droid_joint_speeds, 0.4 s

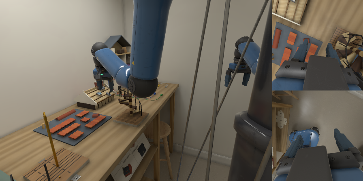R joints 16 4 110 0 -108 -15, 455 -321 979, 9 -3 -100, -1 -100 3, 94. L joints 34 4 111 11 -96 -49, 464 422 997, 37 1 -93, -29 -95 -13, 56. Torso joints 802. Base. Camera -343 295 1235, 95 -5 -31, -6 -100 -4

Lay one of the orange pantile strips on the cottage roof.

[0.02, -0.02, 0.02, 0.00, 0.08, -0.02, 0.00, 0.67, -0.08, -0.18, 0.27, 0.02, -0.89, 0.40, 0.000, 0.000, 0.000, 0.000]
